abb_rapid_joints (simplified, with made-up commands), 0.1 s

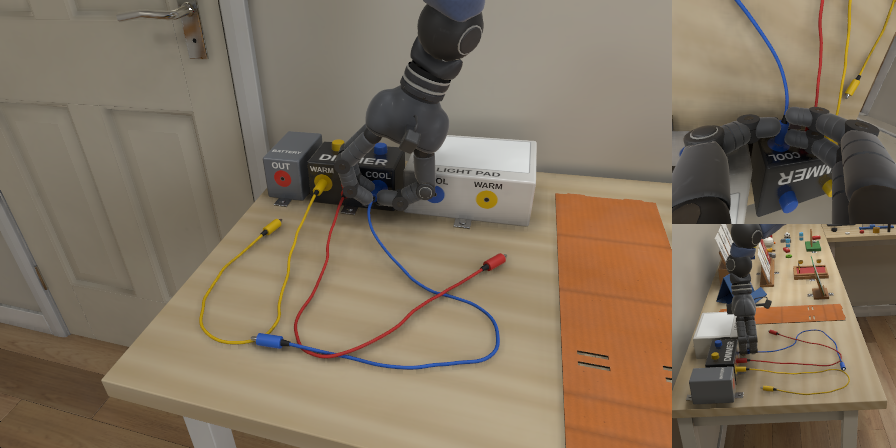R joints 98 21 -115 81 -53 26 44, 851 21 798, -13 36 -92, -34 86 38, 4, tips 0 -15 158, 15 11 160, -15 11 161. Torso joints 614. Camera 270 -295 1191, 70 46 -55, 51 -86 -7
MoveAbsJ [97.7,20.7,-114.6,81.2,-53.3,26.4,44.5], v10, fine, tool0;
g_MoveTo 4.0;
Set_thumb [0.0,-15.3,158.1];
Set_index [15.2,11.0,160.1];
Set_middle [-15.2,11.4,160.5];
Set_torso [613.8];

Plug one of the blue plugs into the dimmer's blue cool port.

MoveAbsJ [97.5,19.8,-114.7,79.3,-53.4,27.2,43.8], v80, fine, tool0;
g_MoveTo 0.0;
Set_thumb [0.0,3.2,146.6];
Set_index [15.2,-4.5,150.6];
Set_middle [-15.2,-5.2,151.0];
